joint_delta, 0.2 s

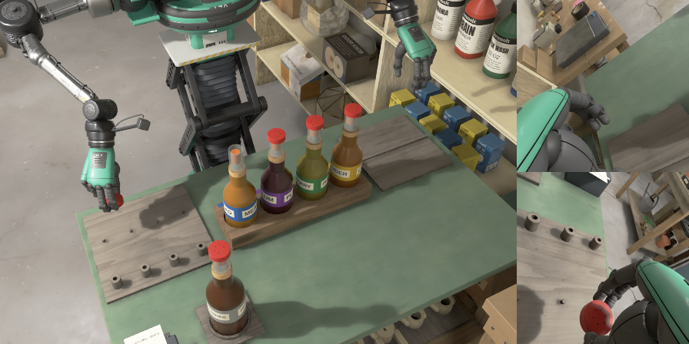R joints 64 89 -82 114 45 -55 70, 443 -436 103, -1 -1 -100, 89 -45 0, 34, tips 15 22 124, 24 70 126, 7 71 125, -10 42 56, -22 42 51. L joints 98 76 -91 107 -109 64 -140, 521 342 257, 0 -1 -100, -100 -7 0, 53, tips 15 -13 124, 24 -80 126, 7 -81 125, -10 -40 66, -22 -40 59. Torso joints 343. Base. Camera 1367 -437 1043, -65 27 -71, 41 91 -3

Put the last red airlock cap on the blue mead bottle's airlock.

R534458541517537425470485t501513497i499493498m500494498r500500500l501500500 L500500500500500500500499t500500500i500500500m500500500r500500499l500500500 B500500500
